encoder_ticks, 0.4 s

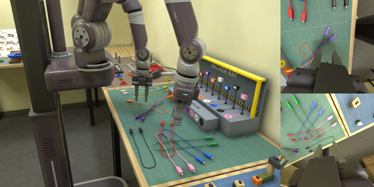R joints 43 23 30 105 0 31 -20, 288 -402 184, -12 11 -99, -39 -92 -5, 36. L joints -39 18 64 85 13 16 -82, 287 -11 89, -6 -2 -100, -95 32 5, 36. Torso joints 785. Base. Camera -3 -980 531, 26 89 -38, 96 -28 -1
2535,2311,2388,3238,2044,2406,1822,36,1606,2256,2773,3010,2191,2227,1115,36,785,0,0,2048

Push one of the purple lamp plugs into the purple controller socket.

2535,2311,2388,3237,2044,2406,1822,36,1552,2263,2865,2913,2269,2231,749,36,785,0,0,2048
